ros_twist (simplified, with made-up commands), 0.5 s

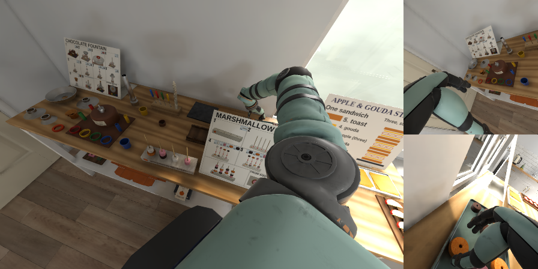R 353 -709 49, 14 -21 -97, -83 -56 0, 52, tips 13 7 105, 18 71 105, 3 71 105. L 414 145 519, 0 0 -100, -100 0 0, 81, tips 13 10 103, 18 -89 104, 3 -90 105. Base. Head -39 47. Camera 108 -52 606, 46 -43 -78, -62 -78 6

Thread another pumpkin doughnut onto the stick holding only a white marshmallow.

right_twist: {linear: {x: -0.007, y: 0.000, z: -0.061}, angular: {x: 0.00, y: 0.00, z: 0.00}}
right_gripper: {position: 0.034}
right_thumb: {thumb_x: 0.000, thumb_y: 0.018, thumb_z: 0.000}
right_index: {index_x: 0.000, index_y: -0.021, index_z: 0.000}
right_middle: {middle_x: 0.000, middle_y: -0.020, middle_z: 0.000}
left_twist: {linear: {x: 0.000, y: 0.000, z: 0.000}, angular: {x: 0.00, y: 0.00, z: 0.00}}
left_gripper: {position: 0.081}
left_thumb: {thumb_x: 0.000, thumb_y: 0.000, thumb_z: 0.000}
left_index: {index_x: 0.000, index_y: 0.000, index_z: 0.000}
left_middle: {middle_x: 0.000, middle_y: 0.000, middle_z: 0.000}
cmd_vel: {linear: {x: 0.000, y: 0.000}, angular: {z: 0.000}}
head: {pan: 0.00, tilt: 0.00}
